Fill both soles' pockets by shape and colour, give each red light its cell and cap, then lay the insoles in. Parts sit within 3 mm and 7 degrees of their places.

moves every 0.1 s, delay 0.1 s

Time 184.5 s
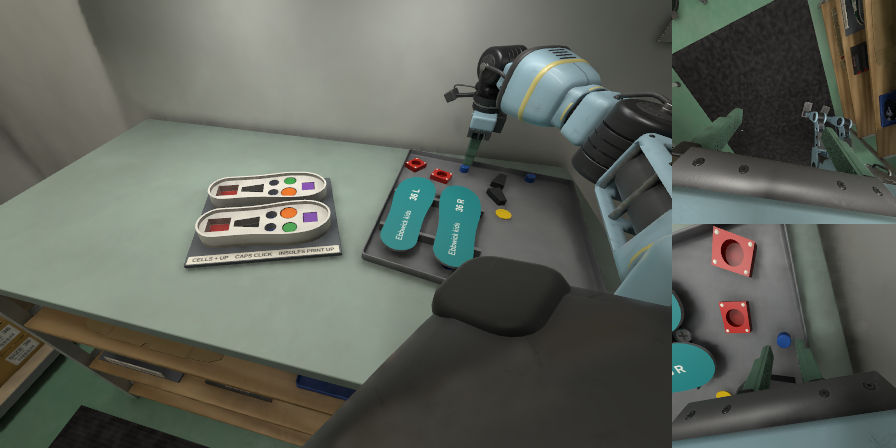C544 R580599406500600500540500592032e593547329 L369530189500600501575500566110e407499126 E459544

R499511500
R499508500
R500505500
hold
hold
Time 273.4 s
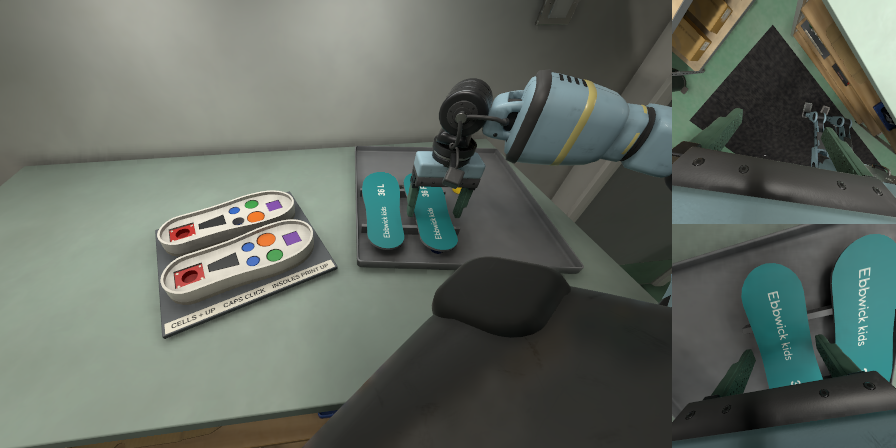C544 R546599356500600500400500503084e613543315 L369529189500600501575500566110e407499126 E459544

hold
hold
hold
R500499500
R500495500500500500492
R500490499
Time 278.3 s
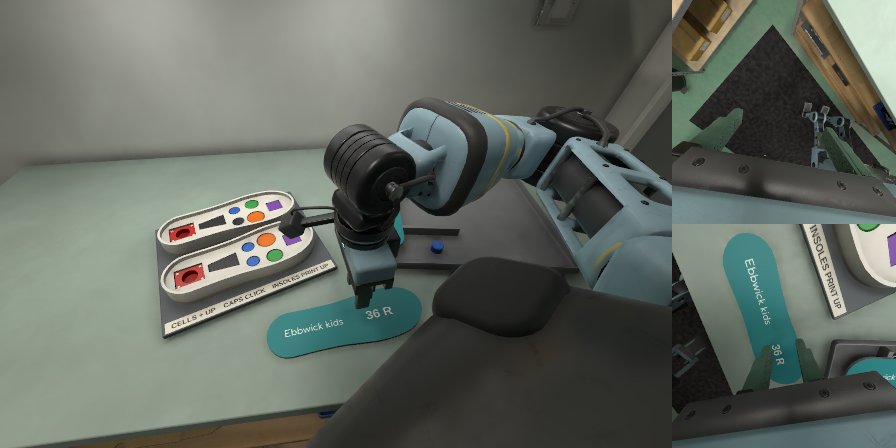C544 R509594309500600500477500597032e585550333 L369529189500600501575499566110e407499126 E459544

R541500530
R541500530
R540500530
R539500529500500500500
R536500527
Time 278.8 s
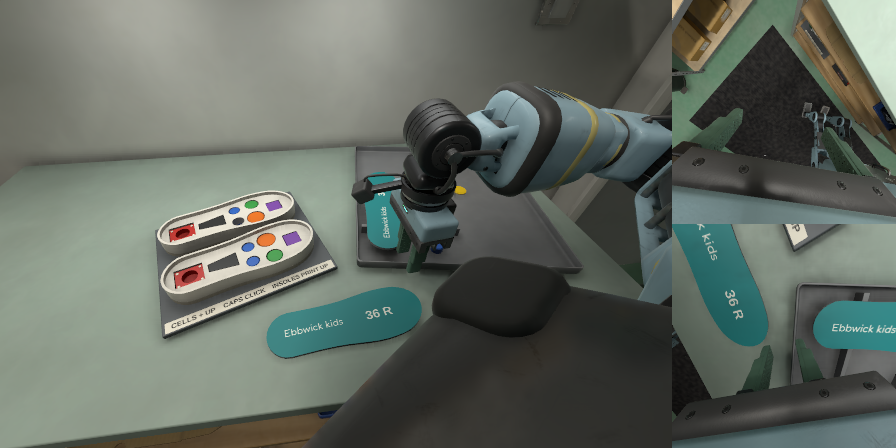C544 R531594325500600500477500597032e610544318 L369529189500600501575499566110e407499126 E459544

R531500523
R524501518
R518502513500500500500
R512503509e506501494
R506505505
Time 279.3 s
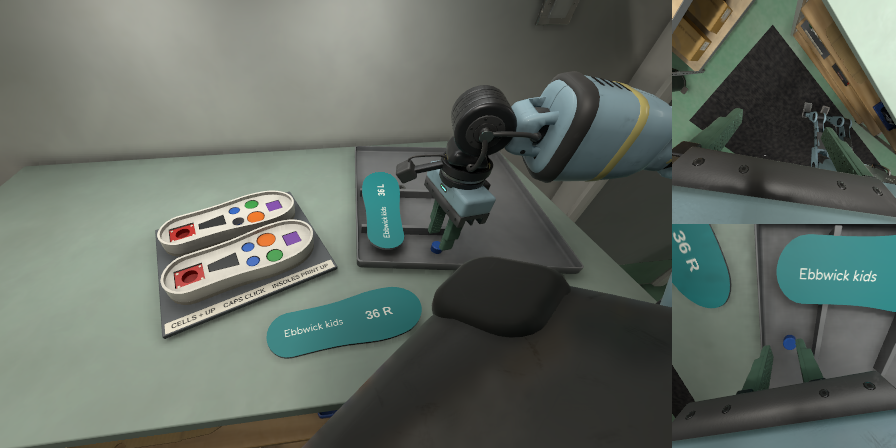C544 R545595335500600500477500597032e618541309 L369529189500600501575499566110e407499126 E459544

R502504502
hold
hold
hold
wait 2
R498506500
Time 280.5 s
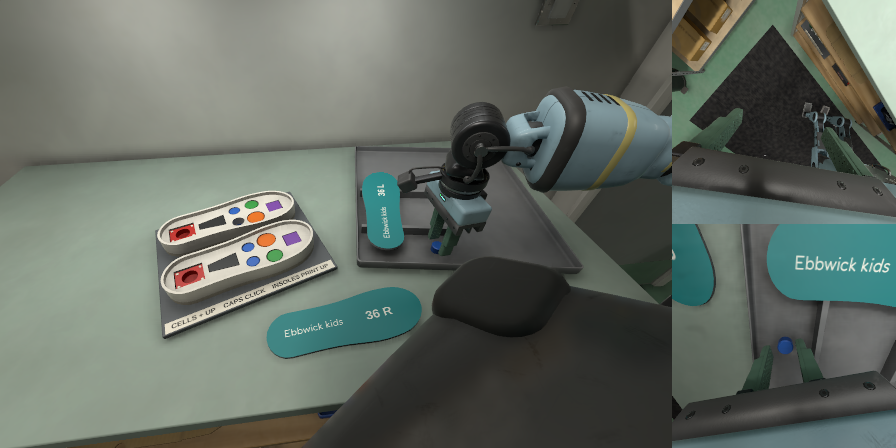C544 R545601336500600500477500597032e618542310 L369530189500600501575500566110e407499126 E459544

R500502500
hold
hold
R500500500500500500483
hold
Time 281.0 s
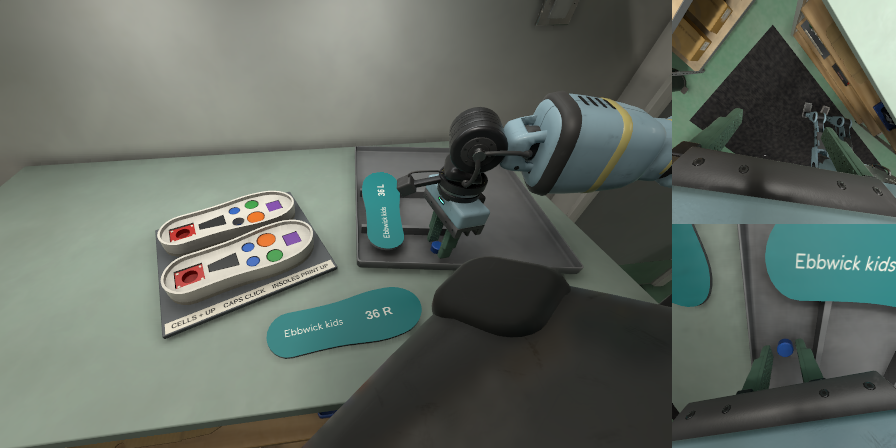C544 R545602336500600500477500597030e618542310 L369530189500600501575500566110e407499126 E459544

hold
hold
R500497500
R500491500500500500494
R499483500500501500500
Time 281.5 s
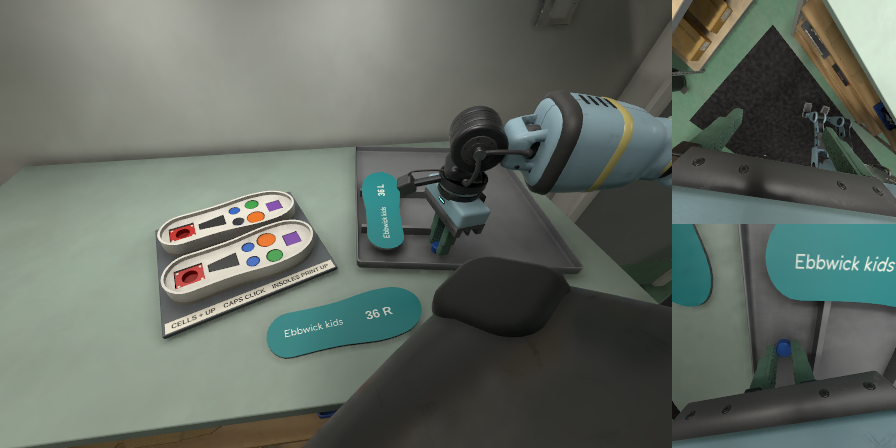C544 R545600336500600500477500597020e618542310 L369529189500600501575500566110e407499126 E459544

R497477500
R491474501500503500500
R482476503500507500500
R472483504500511500500
R463492505500514499500
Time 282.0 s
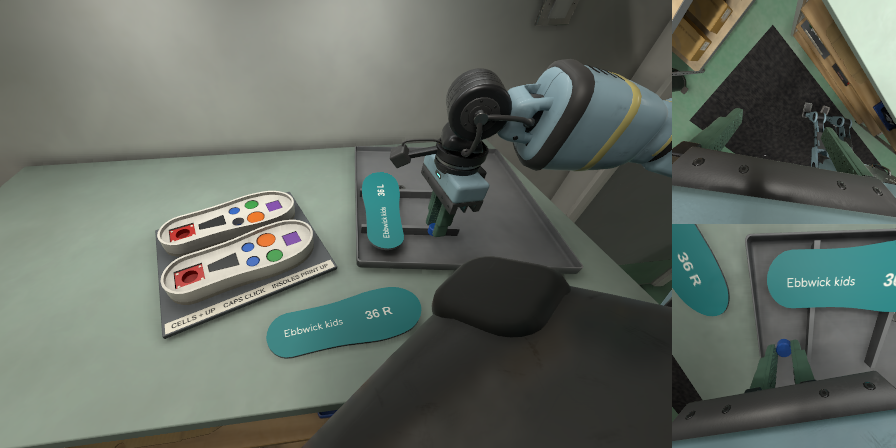C544 R538589337500600500487500599020e612543316 L369529189500600501575500566110e407499126 E459544

R457498505500517499500
R454500506500518500500
R454500507500518500500
R454500506501519500500e455505524
R453500506501519500500e457503520
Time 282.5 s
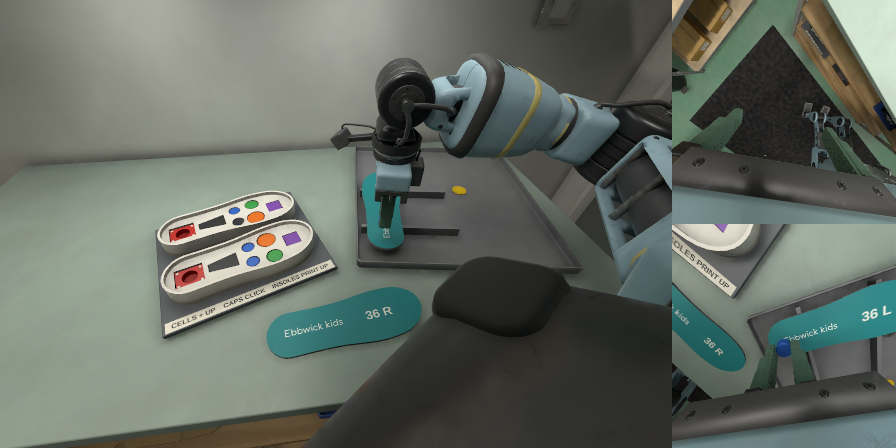C544 R513588340501600500520500598020e589547332 L369529189500600501575500566110e407499126 E459544

R453500506501519500500e456503517
R453500506500519500500e455503514
R454501506500518500500e455503511
R453500507501518501500e455501508
R453500506501518500500
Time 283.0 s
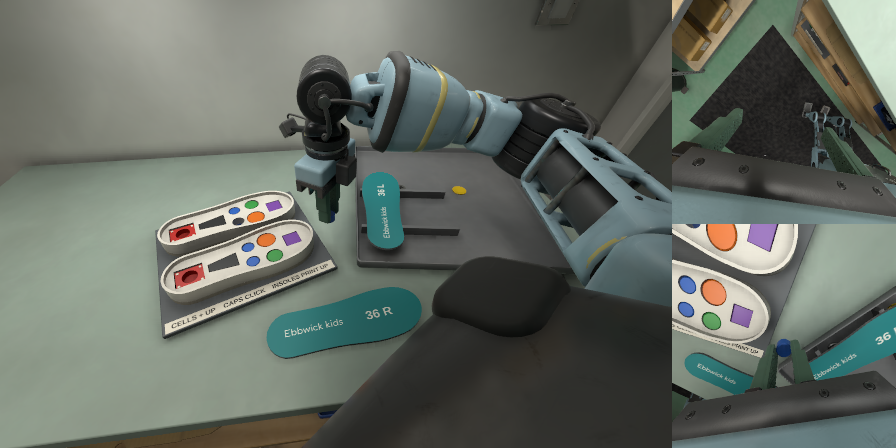C544 R488588343500600500553500585020e564548339 L369529189500600501575500566110e407499126 E459544

R453500506501519500500
R454500506501519500500
R454500507500518501500
R455500507500518501500
R458500505501516500500
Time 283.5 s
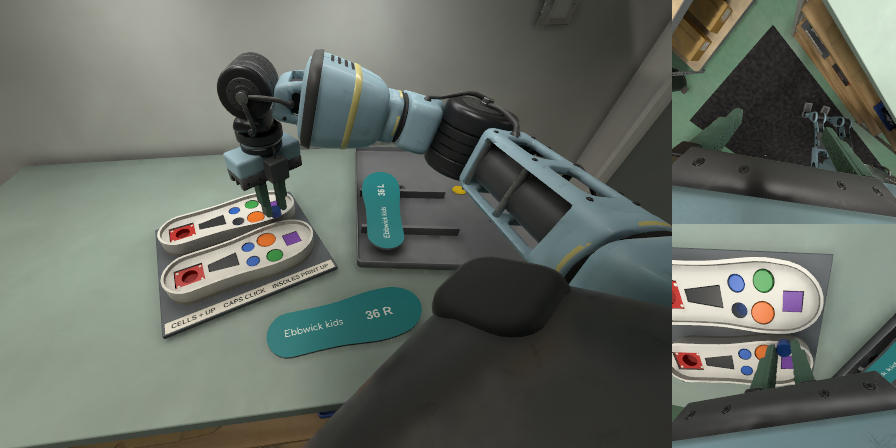C544 R463588346500600499578500562020e539548338 L369529189500600501575500566110e407499126 E459544

R464500504501514500500
R472500504501511501500
R480500504501508501500
R487501502500505500500
R494504501
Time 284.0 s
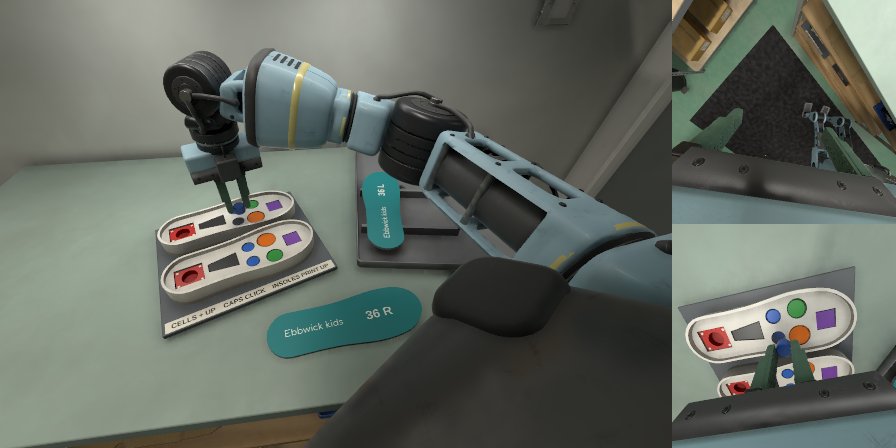C544 R449588348500600500589500546020e524547334 L369529189500600501575500566110e407499126 E459544

R498508500500501500500
R500511500
R501509500
hold
hold
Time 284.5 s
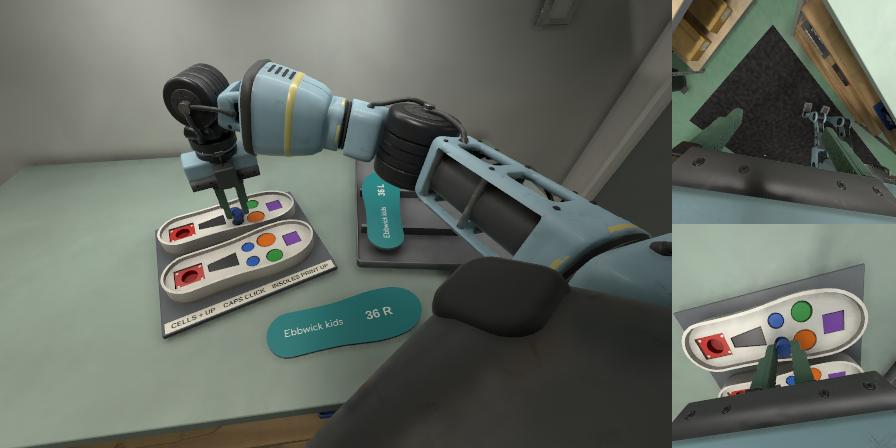C544 R449592348500600500589500545020e524548334 L369529189500600501575500566110e407499126 E459544

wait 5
R499501500
R499502499
R499503499
R499503499
R499503499
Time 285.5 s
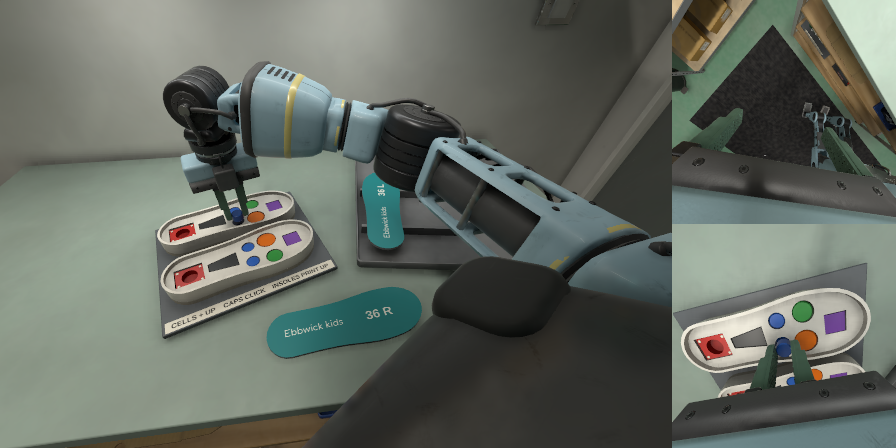C544 R449593348500600500589500545020e524549334 L369529189500600501575500566110e407499126 E459544

R499504499
R500505500
R500506500
R500505500
R500505500
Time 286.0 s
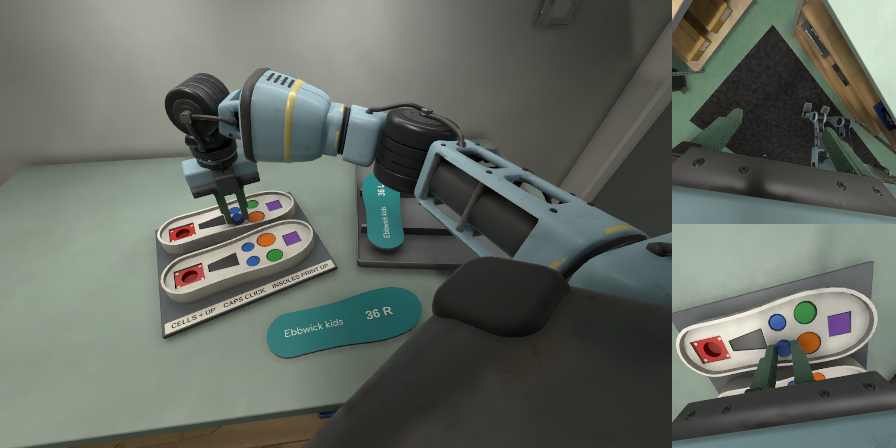C544 R448595347500600500589500545020e524550333 L369529189500600501575500566110e407499126 E459544

R500504500
hold
hold
R500501500500500500510
R500501500500500500506
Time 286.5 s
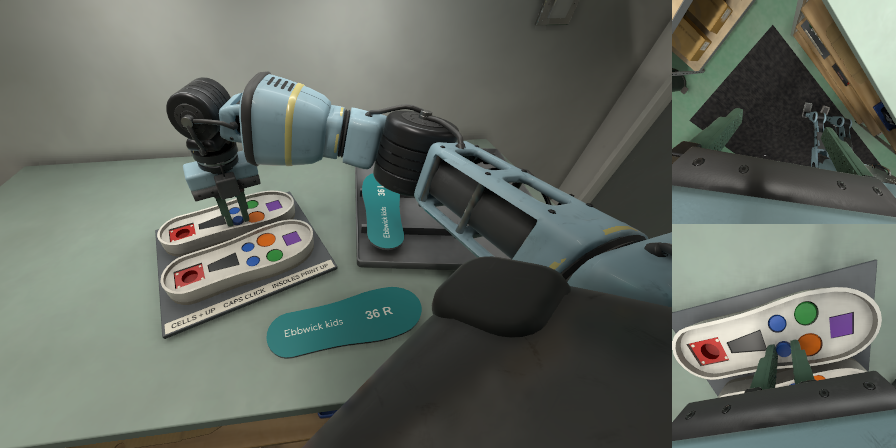C544 R448596348500600500589500545026e524551334 L369529189500600501575500566110e407499126 E459544

hold
hold
R500497500
R500491500
R503483500500500500540
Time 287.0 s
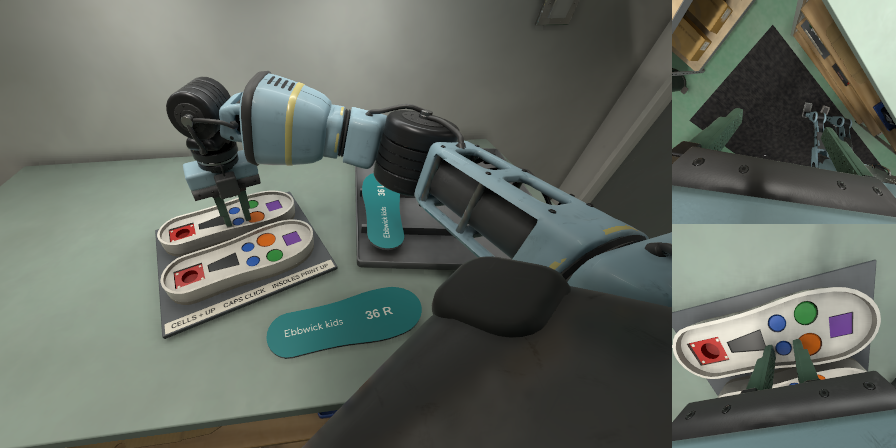C544 R448595347500600500589500545026e524550333 L369529189500600501575500566110e407499126 E459544

R510477501500502500540
R520476503500504500540
R531481504500506500540
R541489504500508500527
R550495506500510500500
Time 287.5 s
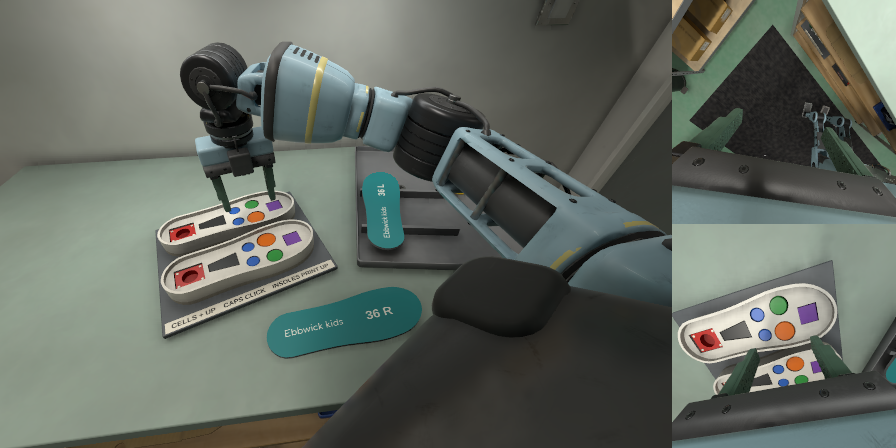C544 R461584349500600501593500538084e536546337 L369529189500600501575499566110e407499126 E459544

R554499506499511500500
R555500506499511499500
R555500506500511499500
R555500506500511500500
R555500507499511500500e552495493
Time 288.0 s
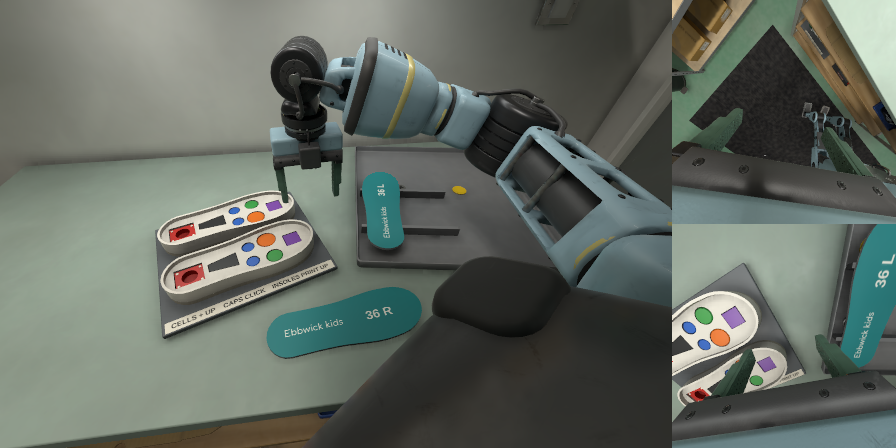C544 R490584353499600501598500518084e565548339 L369529189500600501575499566110e407499126 E459544

R555500507499510499500e552495489
R551500506500510499500
R545500505500509500500
R536501504500507500500
R527501503500505500500
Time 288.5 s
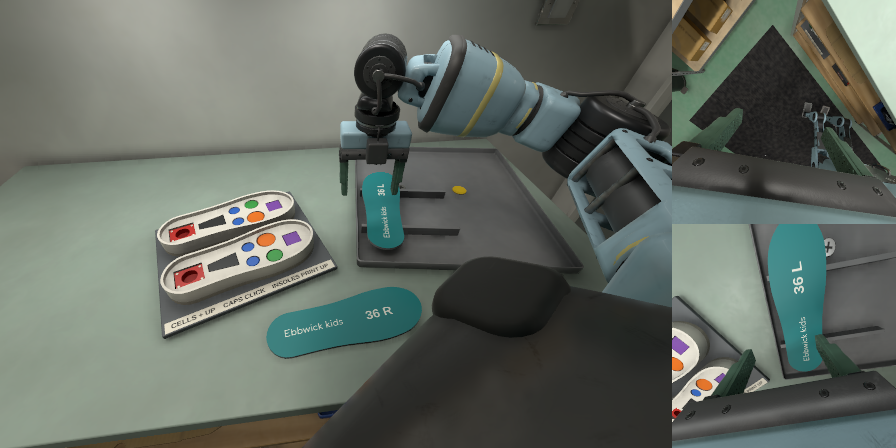C544 R516584356500600501600500501084e588546332 L369529189500600501575499566110e407499126 E459544

R517503502500503499500
R509505501499502499500
R503505501
R501503501
R500501500
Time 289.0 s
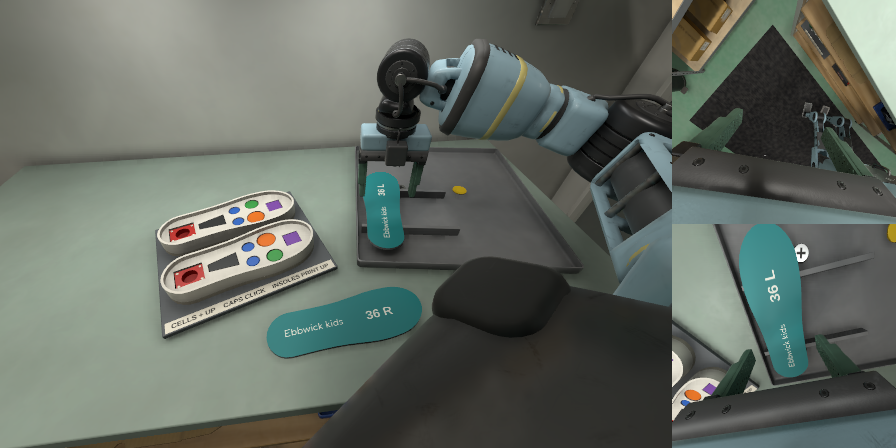C544 R521586357500600500600500497084e592546330 L369529189500600501575500566110e407499126 E459544

hold
hold
hold
R499507501
R499515502
R499522502
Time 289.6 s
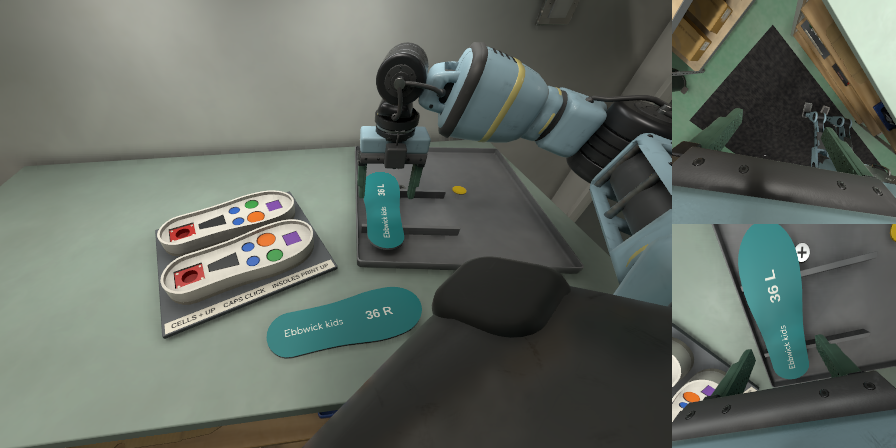C544 R521589357500600500600500497084e592547330 L369529189500600501575500566110e407499126 E459544

R500523502
R500519501
R500514501501501501500
R500509500
R500505500500500500500
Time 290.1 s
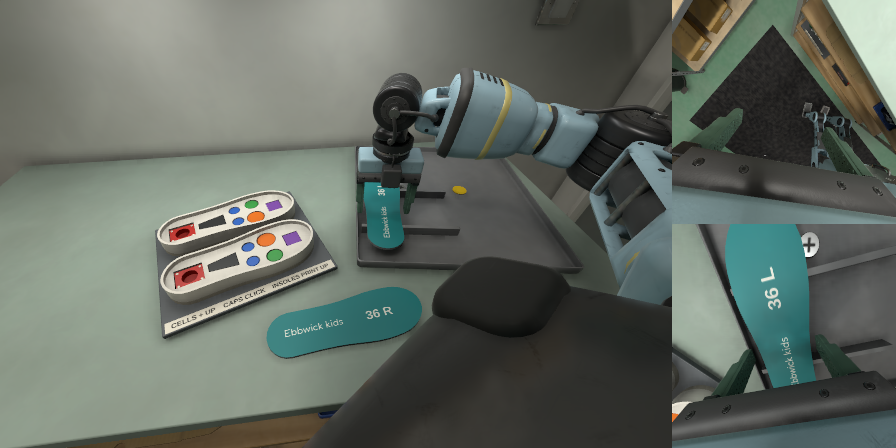C544 R521598358500600500600500497084e593549329 L369529189500600501575500566110e407499126 E459544

hold
R500501500500500500479
hold
hold
hold
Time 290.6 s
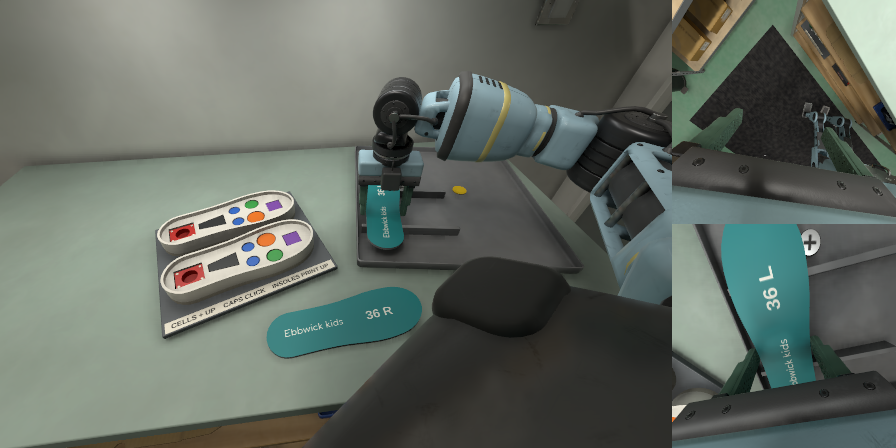C544 R521599358500600500600500497070e593549329 L369529189500600501575500566110e407499126 E459544

R500499500
R500495500500500500492
R500489501
R502485504500502500500
R504485508500506500500
R509490517500513500500
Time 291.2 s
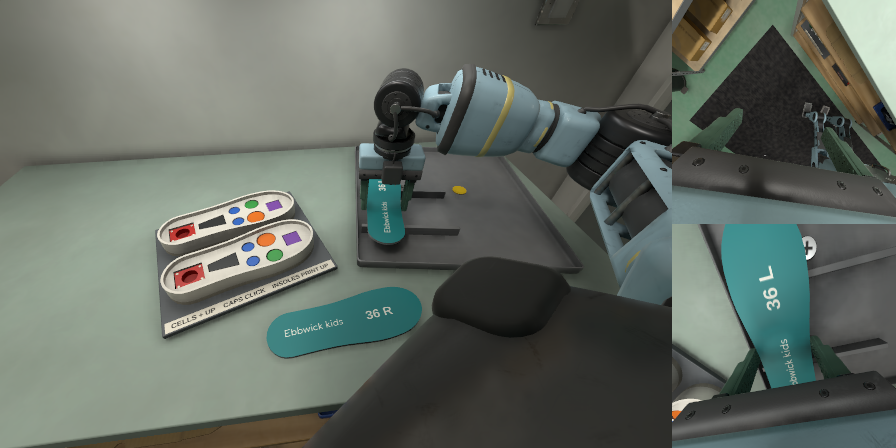C544 R521594359500600500600500494070e593548330 L369529189500600501575500566110e407499126 E459544

R514496526500519500500
R519499535500525500500
R522500541500530499500
R524500545501533499500e493497504
R524500546501533500500
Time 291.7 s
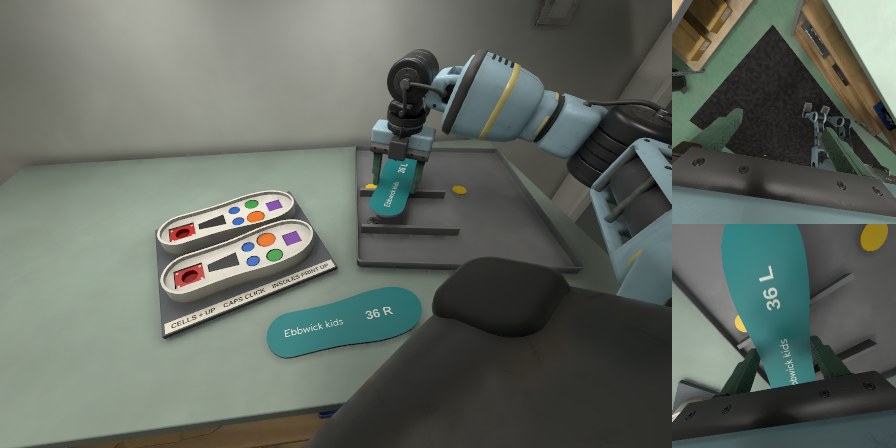C544 R530592376500600499588500453070e591548330 L369529189500600501575500566110e407499126 E459544

R524499546501533500500
R524500545501533500500
R521500541501530499500
R518500537501526499500
R515499530501521500500
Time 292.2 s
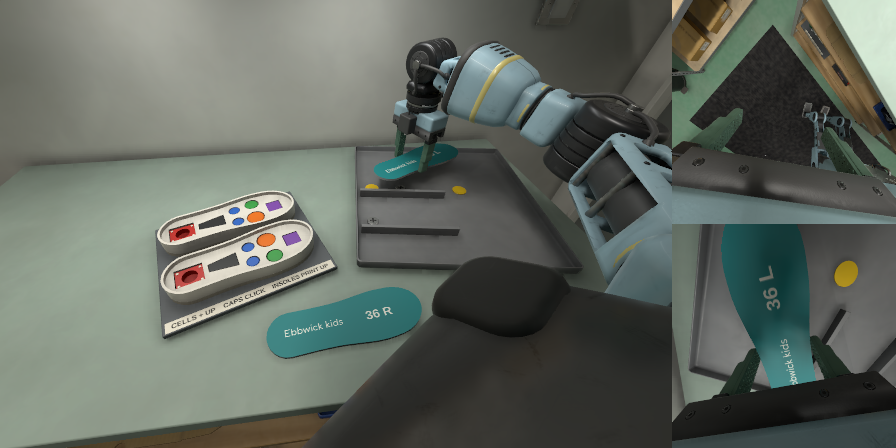C544 R542592399500600500547500412070e582547334 L369529189500600501575500566110e407499126 E459544

R513500524501517500500
R509505517501512499500
R506512511500508499500
R503519506500504500500
R501522502
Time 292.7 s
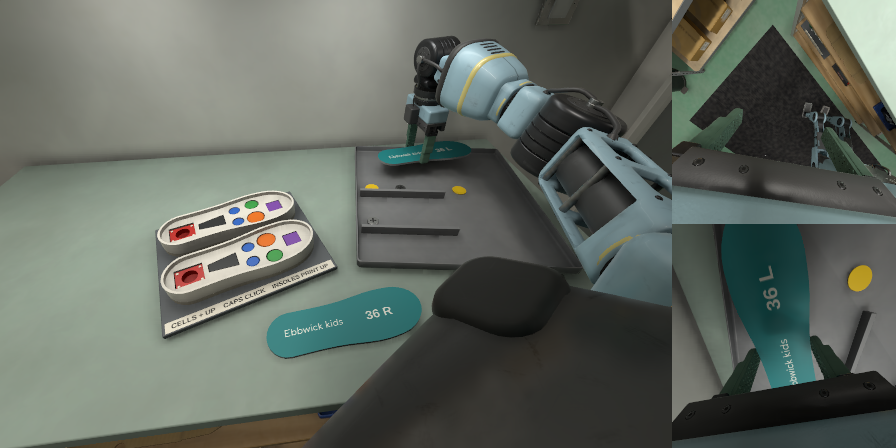C544 R548596409500600500523500403070e574548337 L369529189500600501575500566110e407499126 E459544

R500520501
R500515500
R499508500
hold
hold
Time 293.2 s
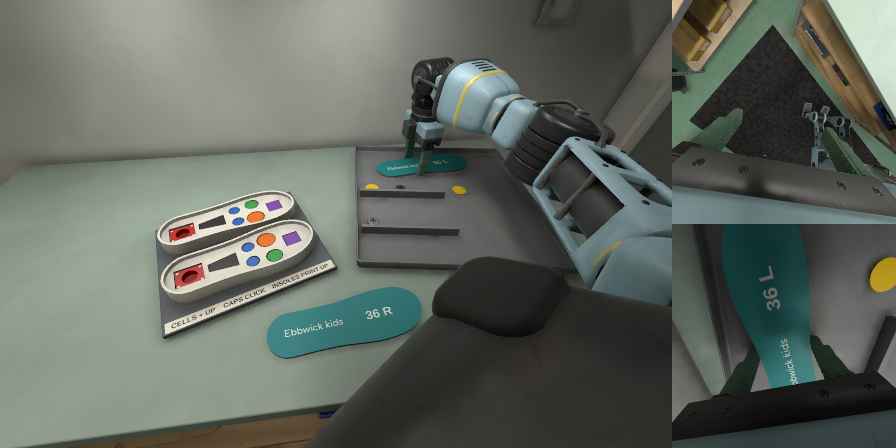C544 R548604409500600500523500403070e574551337 L369529189500600501575500566110e407499126 E459544

hold
R500499500500500500512
hold
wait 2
R500498500
R500492500
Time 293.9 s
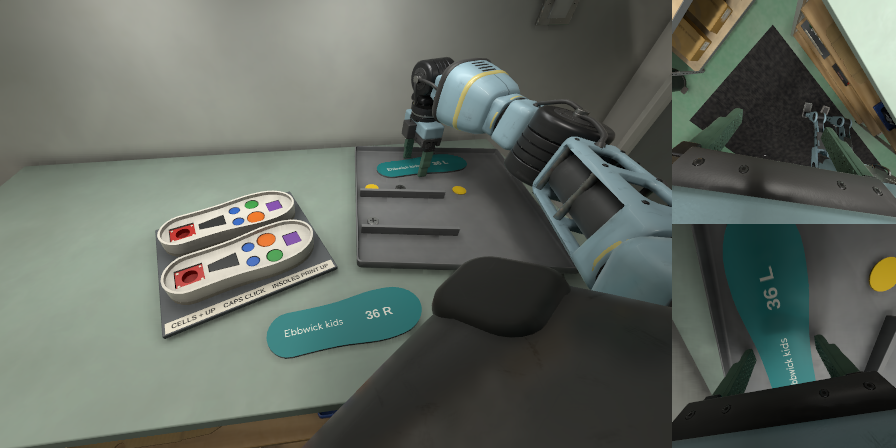C544 R548604409500600500523500403082e574551337 L369529189500600501575500566110e407499126 E459544

R500485499500499500460
R498480496500496500460
R496481493500490500460
R494486488500483500473
R491492484500477500500
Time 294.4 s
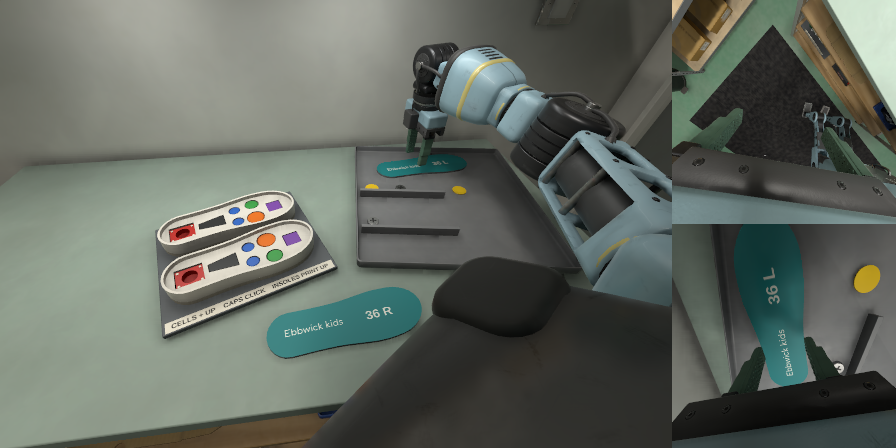C544 R547595407500600500533500406041e578548336 L369529189500600501575500566110e407499126 E459544

R489497480500471500500
R488500478500468500500
R488501477500467500500
R487500477499467500500e513498494
R488500478499468500500e510497496
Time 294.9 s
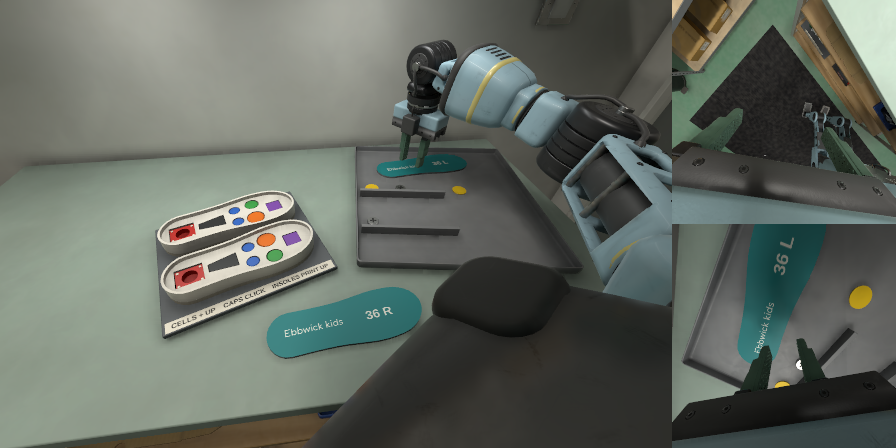C544 R541594396500600501578500438035e586548333 L369529189500600501575500566110e407499126 E459544

R488500480499470501500e509498496
R490500482500474501500
R492500485500479500500
R495502489500485500500
R496504493499490500500
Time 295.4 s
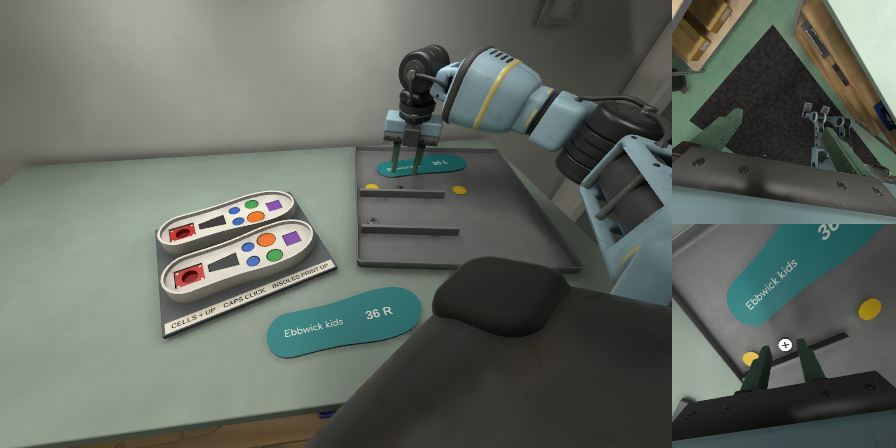C544 R535594386500600501598500482035e590548331 L369529189500600501575500566110e407499126 E459544

R498505497499495500500
R499505499
hold
hold
hold
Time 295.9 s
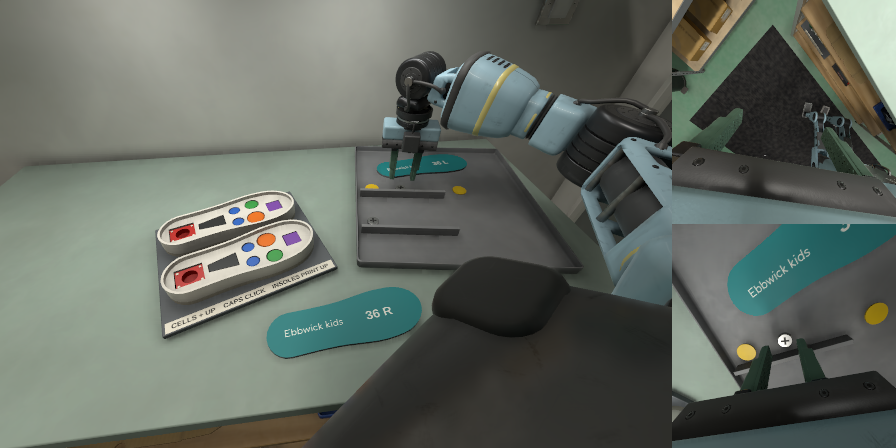C544 R535596385500600500599500488035e590548331 L369529189500600501575500566110e407499126 E459544

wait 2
R500508500
R500515499
R500517499
R500514500
R500509500
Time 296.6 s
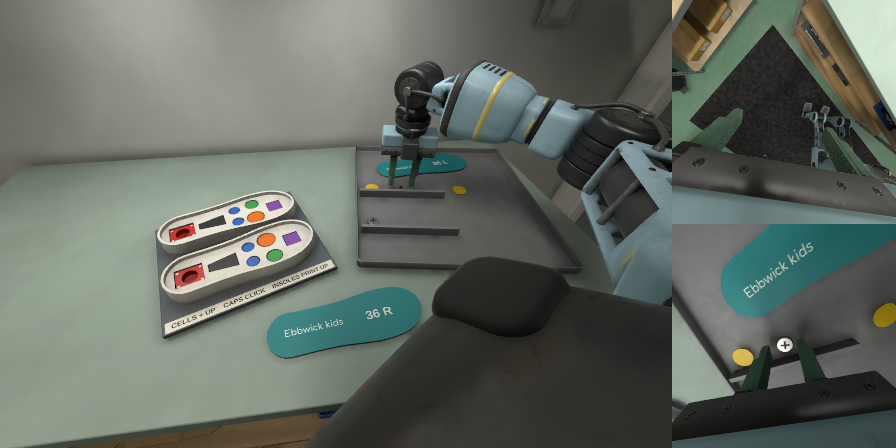C544 R535601385500600500599500488035e590550331 L369529189500600501575500566110e407499126 E459544

R500505500
R500503500
hold
hold
R500499500500500500483
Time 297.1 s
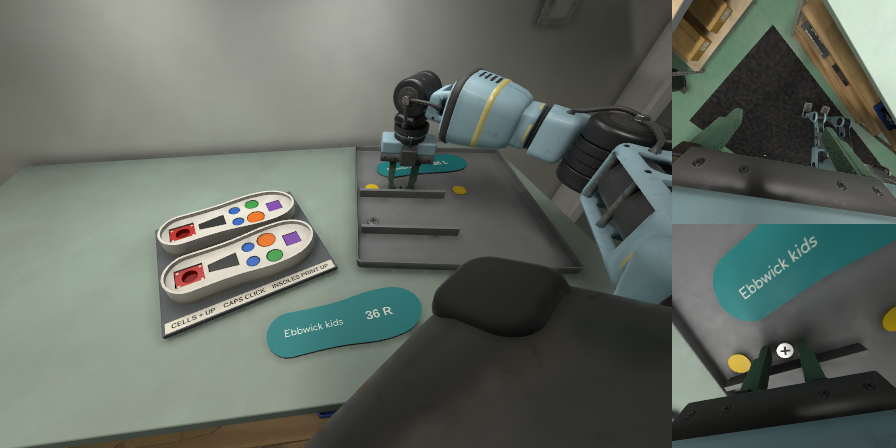C544 R535604385500600500599500488035e590550331 L369529189500600501575500566110e407499126 E459544

hold
hold
hold
R500499500
R500494500500500500495
R500488500
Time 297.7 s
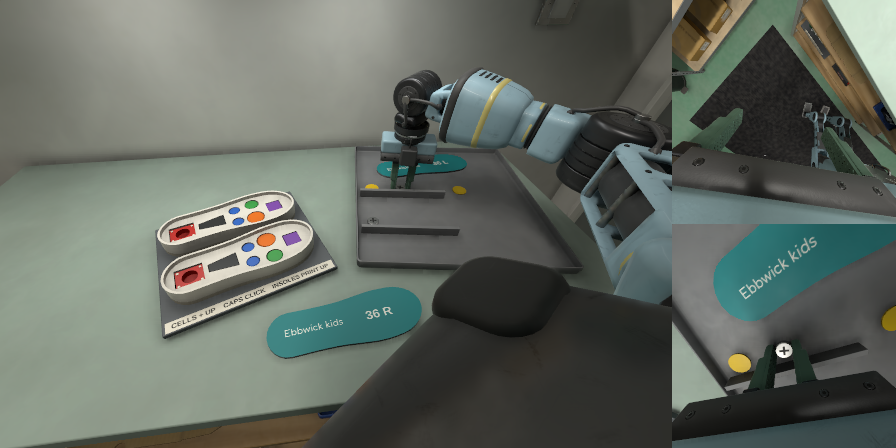C544 R535603385500600500599500488022e590550331 L369529189500600501575500566110e407499126 E459544

R498480499
R495475498
R486475495500501500500
R477478491500503500500
R466486487500504500500
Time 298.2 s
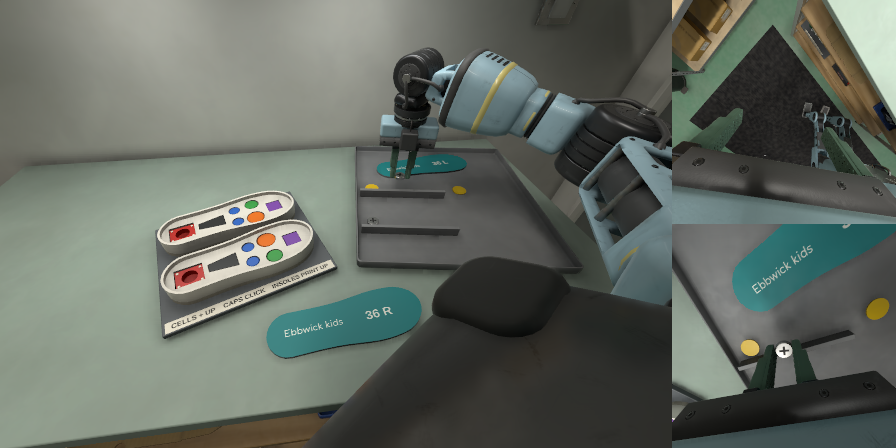C544 R530592383500600500599500487022e587548332 L369529189500600501575500566110e407499126 E459544

R458494483500505500500
R453499481500505499500e472500510
R451500481500505500500e469499510
R451500481500506500500
R451500480500506500500
